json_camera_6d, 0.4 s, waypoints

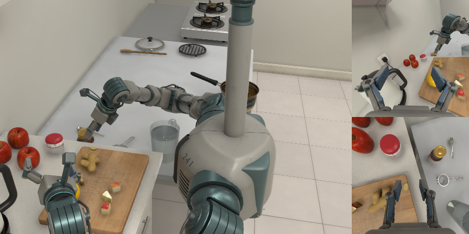R -294 50 1437, -48 62 62, 40 -48 78, 44. L -311 117 1000, -41 -44 80, 83 18 53, 96. Base. Camera 1828, 3 -84 -54
{"right": {"position": [-0.294, 0.050, 1.437], "rotation": [-0.784, -0.621, 0.017, 0.396, -0.478, 0.784], "gripper": 0.044}, "left": {"position": [-0.311, 0.117, 1.000], "rotation": [0.378, -0.878, -0.294, 0.829, 0.180, 0.529], "gripper": 0.096}, "base": [0.000, 0.000, 0.000]}

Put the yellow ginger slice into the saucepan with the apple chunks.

{"right": {"position": [-0.295, 0.081, 1.435], "rotation": [-0.810, -0.577, 0.100, 0.436, -0.480, 0.761], "gripper": 0.044}, "left": {"position": [-0.311, 0.118, 1.000], "rotation": [0.379, -0.877, -0.295, 0.829, 0.180, 0.530], "gripper": 0.096}, "base": [0.000, 0.000, 0.000]}
